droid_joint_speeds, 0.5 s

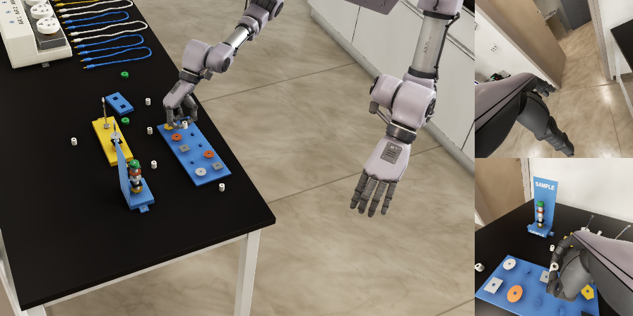R joints -23 15 111 12 -48 45, 375 -312 95, 13 42 -90, 87 -49 -10, 3, tips 15 32 108, 22 56 109, 5 45 64, -12 42 57, -28 39 52. L joints 13 7 122 7 -98 4, 494 296 315, 0 0 -100, -100 0 0, 96, tips 15 12 123, 26 -105 124, 5 -106 125, -16 -106 122, -40 -102 103. Torso joints 613. Base. Camera 1436 496 1285, -62 -36 -70, -55 83 5

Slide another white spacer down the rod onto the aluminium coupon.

[0.35, 0.48, -0.23, 0.45, -0.08, 0.06, 1.00, 0.000, 0.000, 0.000, 0.000, 0.000, 0.000, 0.000, 0.000, 0.000, 0.000, 0.000, 0.000, 0.000, 0.000, 0.000, 0.00, 0.00, 0.00, 0.00, 0.00, 0.00, 0.00, 0.000, 0.000, 0.000, 0.000, 0.000, 0.000, 0.000, 0.000, 0.000, 0.000, 0.000, 0.000, 0.000, 0.000, 0.000, 0.000, 0.000, 0.000, 0.000]
